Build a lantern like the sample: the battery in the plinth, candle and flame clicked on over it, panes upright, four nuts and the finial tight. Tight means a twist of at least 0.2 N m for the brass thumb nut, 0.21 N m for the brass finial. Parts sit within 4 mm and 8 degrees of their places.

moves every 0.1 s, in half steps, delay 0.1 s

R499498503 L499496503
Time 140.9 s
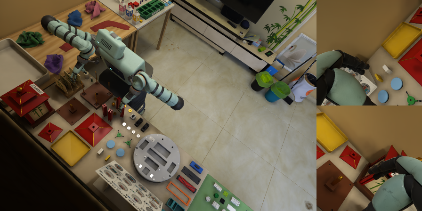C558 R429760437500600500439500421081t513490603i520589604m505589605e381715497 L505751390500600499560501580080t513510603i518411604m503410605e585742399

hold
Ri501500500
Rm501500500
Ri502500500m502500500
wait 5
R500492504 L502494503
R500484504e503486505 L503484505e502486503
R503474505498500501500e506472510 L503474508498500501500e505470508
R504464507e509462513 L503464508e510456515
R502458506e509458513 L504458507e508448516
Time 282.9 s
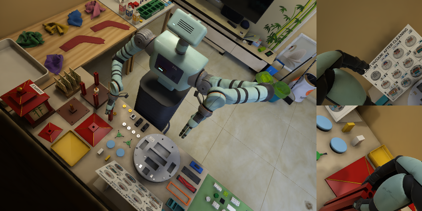C558 R482796400500600500459500409015t514524605i517552605m503552605e485766494 L578692335499600499560501580080t513510603i518411604m503410605e664654374

R499472503500498500500i501500500m500501501
R499444506500494500500
R497424518500482500500i501502500
R496410531500470500500i500502499
R494398539500458500500t500501500i500502500
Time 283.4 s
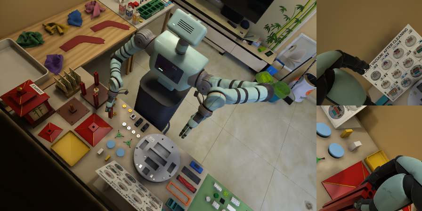C558 R481784402499600499468499405016t514525604i518554605m503553606e478761495 L578692335499600499560501580080t513510603i518411604m503410605e664654373

R493392545501450497500t500501500i499501500m500500499
R492392548501444497500i500499501
R492396550500442500500i500498500m500500499e439412534
R491400556502442499500m500499499e454418536
R492408565502440499500e468422539
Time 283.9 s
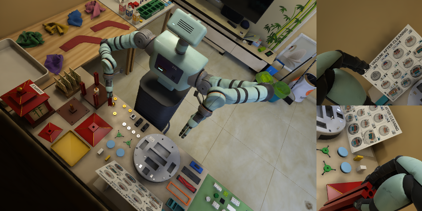C558 R479755415499600499518499402016t513525605i518554606m503554605e460739504 L577692335500600499560501580080t513510603i518411604m503410605e664654373

R489420579501440497500e486432552
R487438591501442497500i499498499m500500501e502446563
R485462600502446499500e517464567
R485486600502452499500i499497499m500500501e528482563
R488504586502462499500
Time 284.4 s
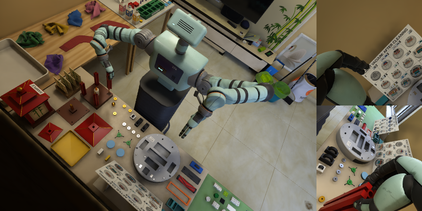C558 R475739438500600499566499425016t513525605i517553605m503554605e463727521 L577692335499600499560501580080t513510603i518411604m503410605e664654373

R490514566502472499500t500501500i501498500
R495522544502480499500
R497526525503486501500i502498501
R499516513
R499504503
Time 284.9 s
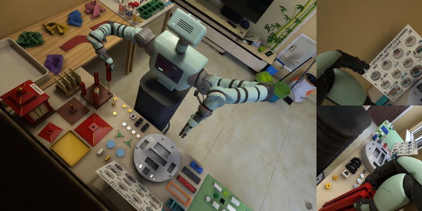C558 R473745452500600499580499440016t513524605i518553606m503554606e468729528 L578692335499600499560501580080t513510603i518411604m503410605e664654374

hold
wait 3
R503498501
hold
hold
R503500498499496498500
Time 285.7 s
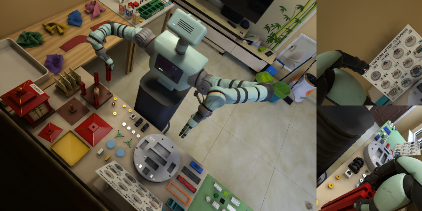C558 R473746452500600499580499440016t513524605i519552606m503554606e469729528 L577692335500600499560501580080t513510603i518411604m503410605e664654374

R505502497498494497500
R503502498496492498500
R503502498496492498500
hold
hold
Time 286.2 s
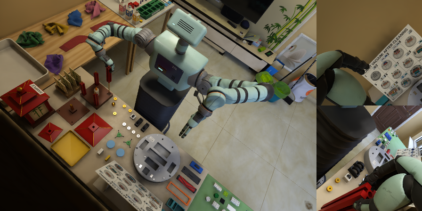C558 R474747451503600497584496445016t513524605i519552606m503554606e468731527 L577692335500600499560501580080t513510603i518411604m503410605e664654374

hold
R501498502
hold
R501500502
R501504502
R500506500
R500508500
R501508502
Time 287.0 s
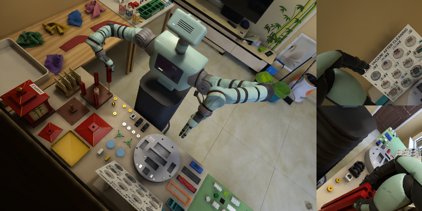C558 R474749451503600497584496445016t513524605i519552606m503554606e469732527 L577692335500600499560501580080t513510603i518411604m503410605e664654374

R503508501
R503506501
hold
hold
R500520500e510522496
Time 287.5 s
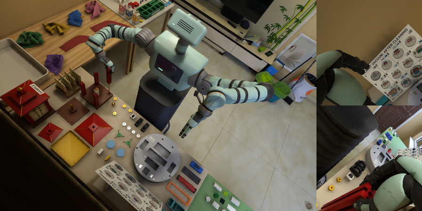C558 R474751451503600497584496445016t513524605i519552606m503554606e470733527 L577692335500600499560501580080t513510603i518411604m503410605e664654374

R500542500e521538496
R501558502e528544496
R501568502e536550496
R501574502499500503500e541552493
R501576502499498503500e541550490
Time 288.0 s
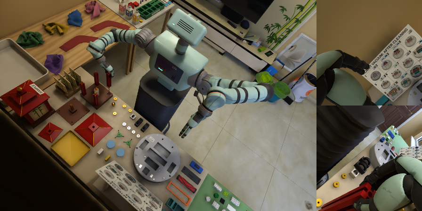C558 R474766451503600497584496445016t513524605i519552606m503553606e479746526 L577692335500600499560501580080t513510603i518411604m503410605e664654374

R500570500e540546489
R500562500
R501550502
R501540502
R500532500
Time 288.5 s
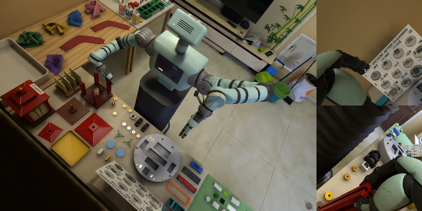C558 R474783451503600497584496446016t513525605i519553606m503554606e486755524 L578692335499600499560501580080t513510603i518411604m503410605e664654374

R500524500
R501518502
R501512502
R498506501
Re506506494
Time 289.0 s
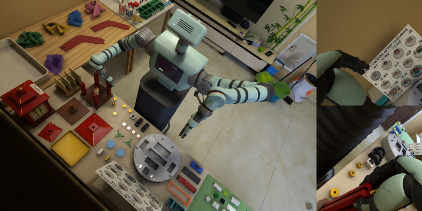C558 R474791451502600497584496446016t513525605i519553606m503554606e490758522 L578692335499600499560501580080t513510603i518411604m503410605e664654374

hold
hold
Rt499494500i500505500m500504499
Rt499492500i500504500
Ri500504500m500505500
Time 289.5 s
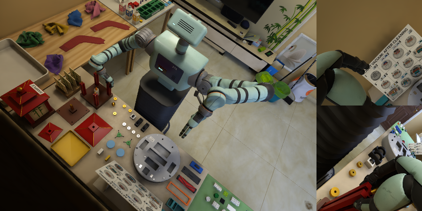C558 R474791451502600497584496446018t513525604i519555606m503555605e491759521 L578692335499600499560501580080t513510603i518411604m503410605e664654374

Rt499490500i500504500m500505500
Rt499488500i500502500
Rt499487500
hold
Rt498495500
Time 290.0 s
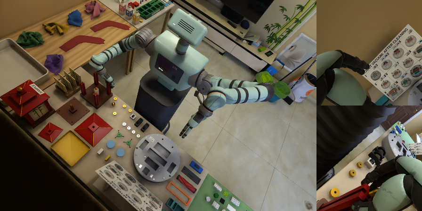C558 R474791451502600497584496446029t515518604i519559607m503561605e491759521 L578692335499600499560501580080t513510603i518411604m503410605e664654374

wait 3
R496500500
R496502500t499497500
R496502500
R494502502
R495504503
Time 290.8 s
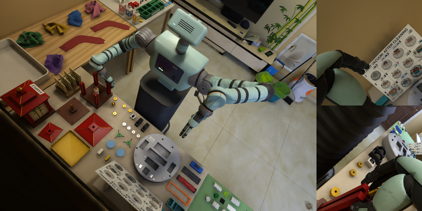C558 R474791452502600497584497446028t516519603i519559607m503561605e491759521 L578692335499600499560501580080t513510603i518411604m503410605e664654374

R495504503t498496501
R495504503t499497500
R494504502t499497501
hold
R497504502
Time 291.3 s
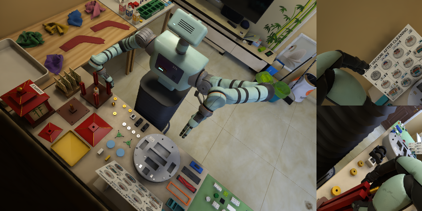C558 R473791452502600497584497446026t516522603i519559607m503561605e491759521 L578692335499600499560501580080t513510603i518411604m503410605e664654374

hold
Rt499497500
Rt499487500i498504499m500506500
hold
Rt499487500i498504499m500507500
Rt499487501i500506500m500506500
Rt498486502i500507500m500504500
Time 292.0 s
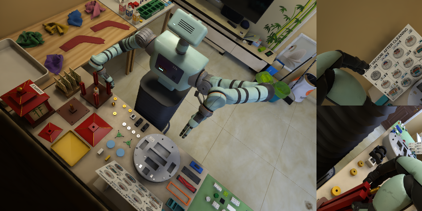C558 R473792452502600497584497446034t516520602i517563605m503568605e491759521 L578692335499600499560501580080t513510603i518411604m503410605e664654374

Rt497486502i500507500
Rt496486501
Rt496486501i500502500
Rt496486501
Rt496487501
Rt496488501
hold
Rt496489501
R492504503500506500500t496488501
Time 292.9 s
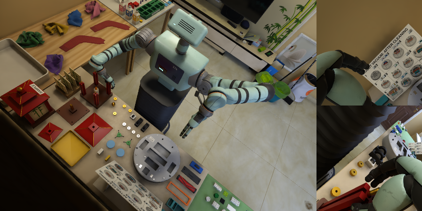C558 R474791452502600497584497446040t515519603i517571606m503571605e491759521 L578692335499600499560501580080t513510603i518411604m503410605e664654374

R491504501500514500500
R490504499499520498500t496487501
R488504500499522498500t496486501
R488506500500522500500t496485501
R488506500500522500500e527516497
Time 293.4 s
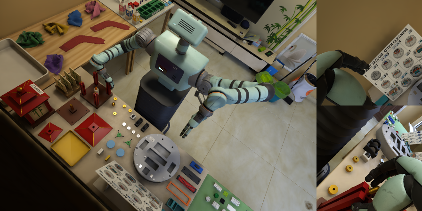C558 R473792451502600497574497433039t516519603i517571606m503571605e496761522 L578692335499600499560501580080t513510603i518411604m503410605e664654374

R489506502499522498500t495485501
R489506502499522498500t496487501
R494500499500518500500t500500501
Rt502505500
R503496501t502505500
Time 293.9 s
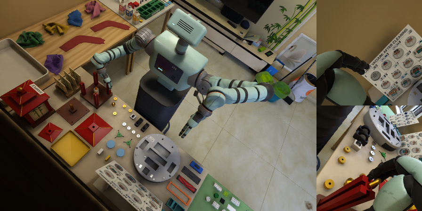C558 R471793451501600497560496420052t512507604i517571606m503571605e501764522 L577692335500600499560501580080t513510603i518411604m503410605e664654374

hold
hold
Rt499500500i502501500m502500500
Rt499499500i503499499m502499500
R501486502
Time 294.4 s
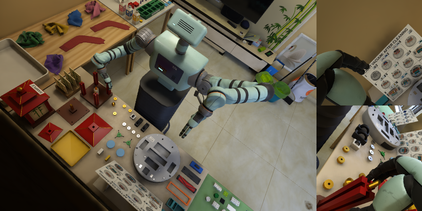C558 R471793451501600497561497420048t513510604i519571606m504571605e501764522 L578692335499600499560501580080t513510603i518411604m503410605e664654374

R501462502i501498500
R496444493500504500500
R485434484500512500500e458480501
R472428471500520500500e448480488
R459424455502528499500e436476477
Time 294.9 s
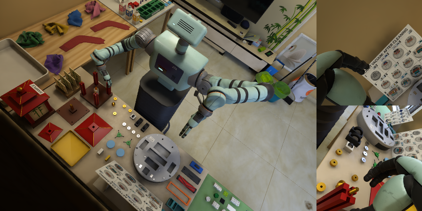C558 R469782449500600497557497418048t513510604i520569605m505570605e494759524 L578692335499600499560501580080t513510603i518411604m503410605e664654374

R454426446503532501500e429472467
R450428444503534501500e430470461
R453436449502530499500
R459444455500524500500
R473460470500516500500
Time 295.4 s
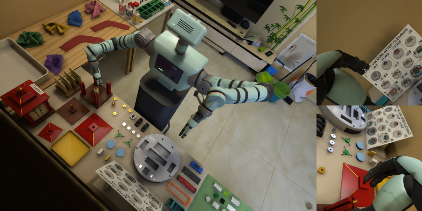C558 R456761434500600500529500404047t513510604i520569605m505570605e472749513 L577692335500600499560501580080t513510603i518411604m503410605e664654374

R488480489
hold
hold
hold
B498498500
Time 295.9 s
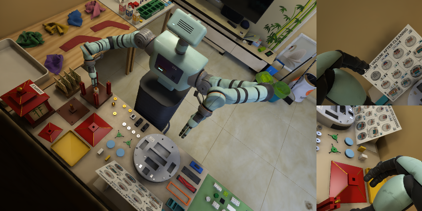C558 R453757431501600500525500403047t513510604i520569605m505570605e470747512 L577692335500600499560501580080t513510603i518411604m503410605e664654374

B493491500
B485482500
R499498513498500501500 B478473500
B471465500
B466458500
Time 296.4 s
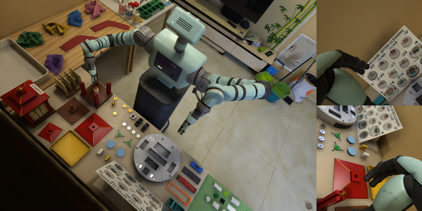C558 R451757442500600500525500403047t513510604i520569605m505570605e467747527 L575692345499600499560501580080t513510603i518411604m503410605e660654388

B463454500
B461452500
B461452500
B463454500
B466458500
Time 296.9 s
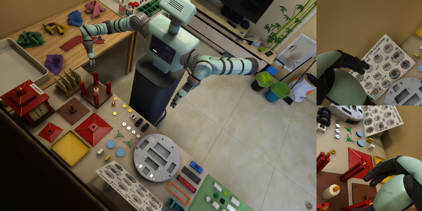C558 R442758476500600500525500403047t513510604i520569605m505570605e458747559 L567692380500600499560501580080t513510603i518411604m503410605e652654421

B471464500
B477472500
B484480500
B492490500
hold
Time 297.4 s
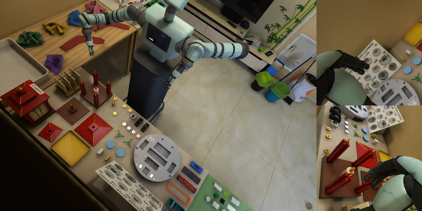C558 R437757497500600499525499403047t513510604i520569605m505570605e454747576 L562691401500600498560502580080t513510603i518411604m503410605e648654438

hold
hold
R499498503
hold
hold
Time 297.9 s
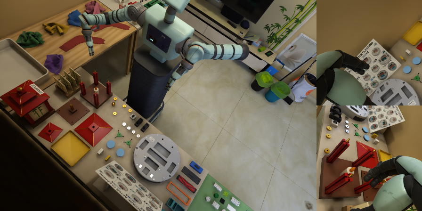C558 R437757495500600500525500403047t513510604i520569605m505570605e454747576 L562692398499600499560501580080t513510603i518411604m503410605e648654438

hold
hold
hold
R500500496500502500500t500501500i500499500
R485512488500510500500t500506500i500494500m500494500
